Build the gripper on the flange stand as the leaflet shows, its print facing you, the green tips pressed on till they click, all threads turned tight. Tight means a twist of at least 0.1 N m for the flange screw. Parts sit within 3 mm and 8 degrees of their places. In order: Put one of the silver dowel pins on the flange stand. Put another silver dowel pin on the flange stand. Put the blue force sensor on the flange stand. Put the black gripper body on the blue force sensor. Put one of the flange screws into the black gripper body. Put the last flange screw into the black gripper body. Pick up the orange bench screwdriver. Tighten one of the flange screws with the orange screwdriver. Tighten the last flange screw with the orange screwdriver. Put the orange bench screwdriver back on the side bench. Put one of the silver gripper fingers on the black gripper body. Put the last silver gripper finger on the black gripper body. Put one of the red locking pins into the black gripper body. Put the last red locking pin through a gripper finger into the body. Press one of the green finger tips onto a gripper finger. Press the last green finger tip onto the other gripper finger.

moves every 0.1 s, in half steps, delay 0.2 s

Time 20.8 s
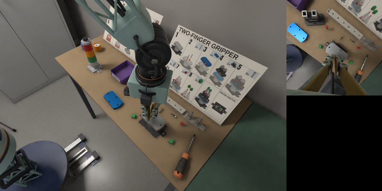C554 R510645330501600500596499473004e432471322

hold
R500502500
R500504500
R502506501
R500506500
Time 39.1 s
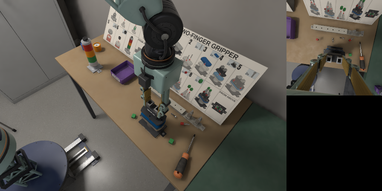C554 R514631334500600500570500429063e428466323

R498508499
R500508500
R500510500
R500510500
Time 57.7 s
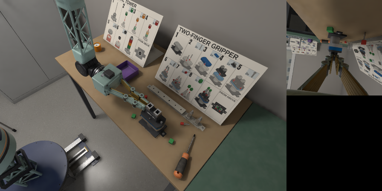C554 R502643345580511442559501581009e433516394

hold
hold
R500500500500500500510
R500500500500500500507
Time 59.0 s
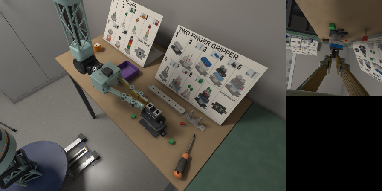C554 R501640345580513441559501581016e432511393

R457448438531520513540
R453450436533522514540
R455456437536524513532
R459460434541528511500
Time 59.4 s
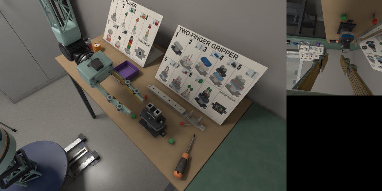C554 R491626332572531438568491573061e422485381

R463462434544528510500
R461462433546528509500
R465464435550530506500
R471466435553532503500
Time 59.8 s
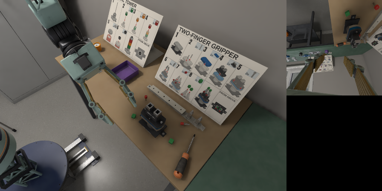C554 R484618321560550438578479559086e410461362

R473468436556532502500
R477472438556530502500
R484478445555526500500
R493482451552526496500
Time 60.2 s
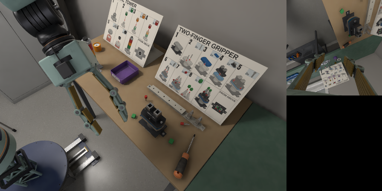C554 R477612308547571448588464531086e395441337

R495484452550524495500
R501488457548518495500
R508494460545514496500
R512498462545510496500
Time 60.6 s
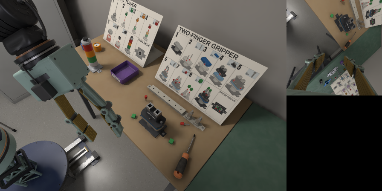C554 R475607297542586469590456499086e383431317

R519500465546508494500
R528504466547506492500
R536508472547506492500
R545518476554508491500
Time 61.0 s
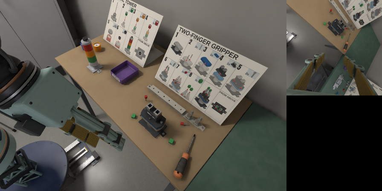C554 R477607290543590494587457477086e379430301

R559524480562512487500
R571532482565514486500
R574534490561512485500
R571538498555512484500
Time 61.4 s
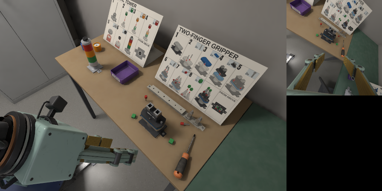C554 R488610284550582528581466453086e388436283

R570540500553512483500
R570542504548510484500
R573544507545506482500
R573544512543506481500
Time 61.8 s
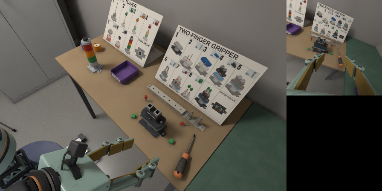C554 R503617284559563550574481436086e407454264

R573548512541506481500
R574550516538506482500
R575552519535504480500
R576552520533504479500
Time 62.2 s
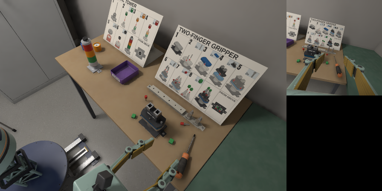C554 R516624285566543562571492430086e424477251

R572552520531502478500
R565556521527502479500
R551552518521504481500
R529538513512504488500
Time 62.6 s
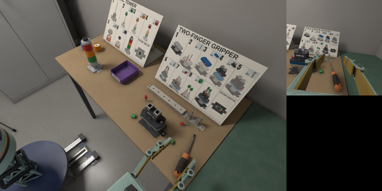C554 R533635289570518569570500429086e441504246

R509522508
hold
hold
hold
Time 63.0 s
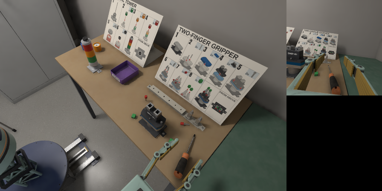C554 R539641291571507570570500428086e448521245

R499502502
R500502500
hold
R500508500
R500518500
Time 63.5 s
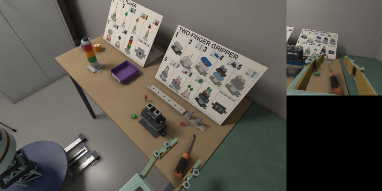C554 R539641291572508569569500428086e449521246

R500538500
R502556501
R500570500
R500574500
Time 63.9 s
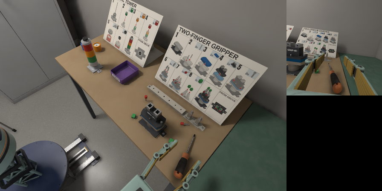C554 R539646291572508569569500428086e450524245

R500570500
R500562500
R499546502
R498530499
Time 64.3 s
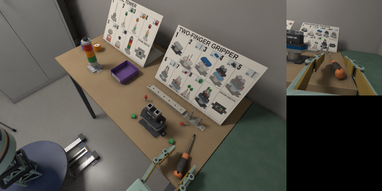C554 R539661291572507570570500428086e453538244

R500516500
hold
hold
R500500500500500500460
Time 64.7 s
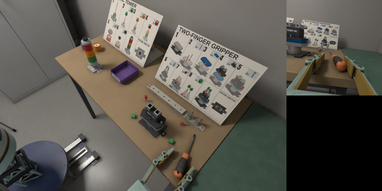C554 R539667291572507569569500428086e455545243

R500500500500500500460
R500500500500500500460
R502500501500500500460
R502500501500500500460
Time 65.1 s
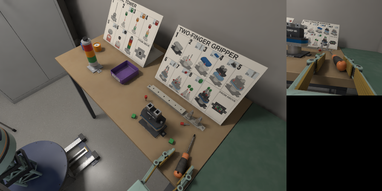C554 R539667291572507569569500428078e455545243

R500500500500500500460
R498500499500500500464
R500500500
hold
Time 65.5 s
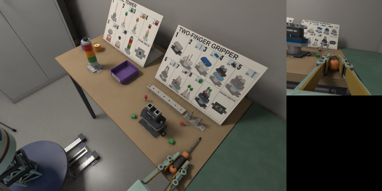C554 R539667291572507569569500428031e455545243

hold
R500486500
R500472500497502501500
R498454504489504500500
R497442507477504497500
R494442513457504493500
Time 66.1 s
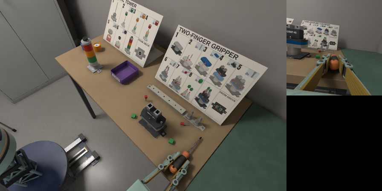C554 R539664291572507569569500428031e454542243

R493450517440506492500
R491456520428502491500
R491460522420498489500
R489460521414492492500
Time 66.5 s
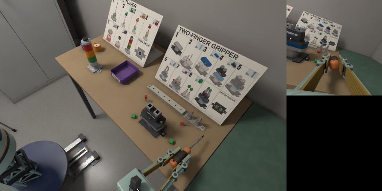C554 R538653293576521561565476428031e450520251

R488460523414488493500
R487458525415484496500
R490460524418482498500
R490460524421478501500
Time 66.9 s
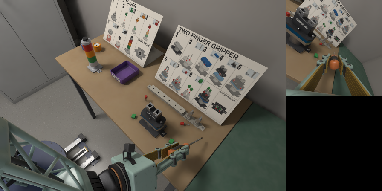C554 R535645297577545545563436457031e442492268

R491460522427476503500
R491458522429474504500
R490458524434472507500
R490458524439470511500
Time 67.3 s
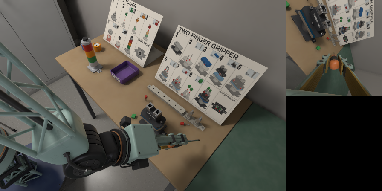C554 R533637302572563527564424507031e432472286

R490458524450476515500
R489456526463486521500
R488454528473494523500
R489452526477498523500
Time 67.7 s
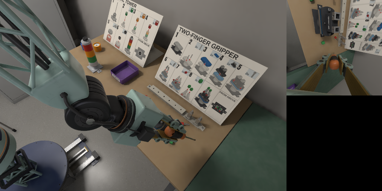C554 R531629307564576512562439550031e422460300

R489452526479498524500
R491452527481500524500
R492450525479498524500
R492452523478494525500
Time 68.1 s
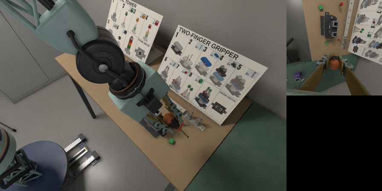C554 R528621311553585502568457560031e414452310

R492454523478484525500
R492458523482472527500
R491462522486462529500
R490462524491456531500
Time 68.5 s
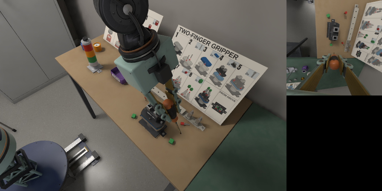C554 R525610317535593489570482569031e410449318

R492462525497454532500
R492462525504454532500
R492464523510454533500
R495474517513462525500
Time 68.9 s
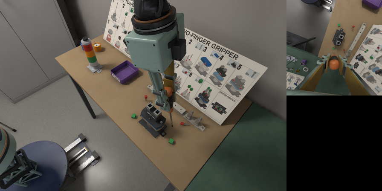C554 R522601322518598490548500588031e411450320

R499486513511472516500
R500498504508486508500
R502504501
hold
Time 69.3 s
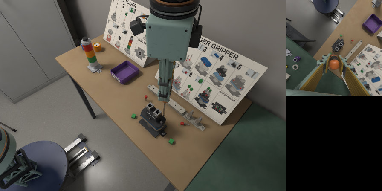C554 R520595326502600499522501597031e416454318

hold
hold
R500518500
R499538502502498501500
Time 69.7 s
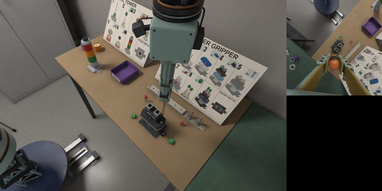C554 R521596326501600500521500598031e417455317

R500554500
R500550500502500501500
R500540500
R500528500
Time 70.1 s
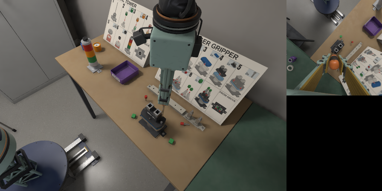C554 R521603326500600501520499598031e419457317

R498518499
R500512500501502498500
R500510500500516500500
R500508500500536500500
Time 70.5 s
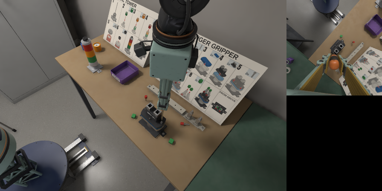C554 R521609326500600501520499598031e422460317

R501508503500558500500
R501510503500574500500
R503510503500582500500
R503510503502584501500
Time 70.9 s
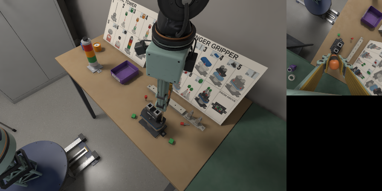C554 R521610326501600501543499590031e422460318

R503510503503584499500
R501510503503584499500
R502512501501584498500
R504512502501586498500
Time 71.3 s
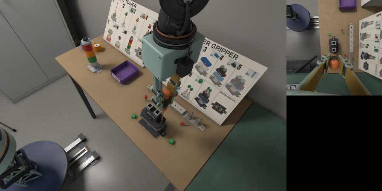C554 R521610327501600500582499557031e423460318

R504512500500586500500
R504510500500584500500
R503510499501584498500
R501510498501584498500
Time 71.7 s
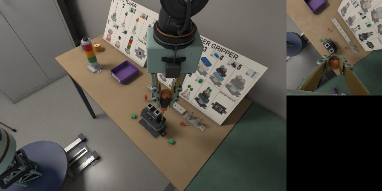C554 R522610327501600499600499492031e423461319

R503510497501584498500
R503510497501584498500
R503510497501586498500
R502510496501584498500
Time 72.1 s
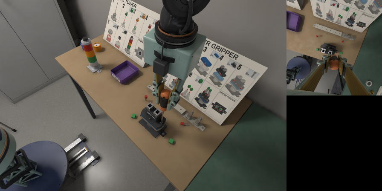C554 R522610327501600498577498437031e423461319

R502510496500584500500
R502510496500584500500
R502510496500584500500
R500510496501586498500
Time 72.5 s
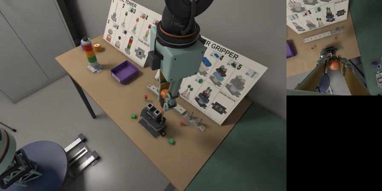C554 R522611326500600498527498404031e424462319

R497510497501588498500
R499510497500588500500
R499510497500586500500
R499510497500588500500
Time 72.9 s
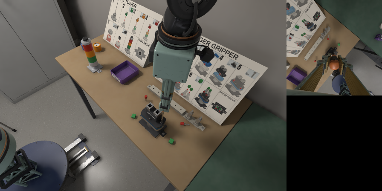C554 R522611326499600499466499406031e425462318

R496510498500588500500
R496510498500588500500
R496510498500588500500
R496510498500588500500
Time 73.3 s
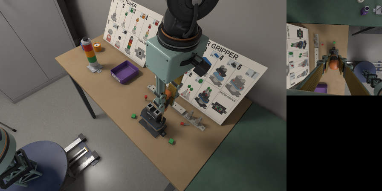C554 R522611325498600500422499438031e425462317

R497510501500586500500
R497510501499586502500
R497510501500586500500
R497510501500586500500
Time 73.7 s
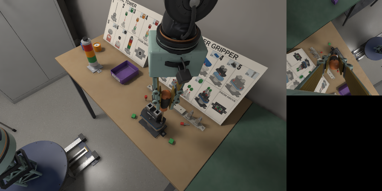C554 R521611325499600501400499504031e424462317

R497510501500586500500
R499510502500584500500
R499510502500584500500
R499510502500578500500
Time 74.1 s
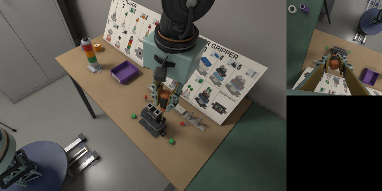C554 R521611325499600501421499561031e423461317

R499510502500550500500
R499510502500520500500
hold
hold
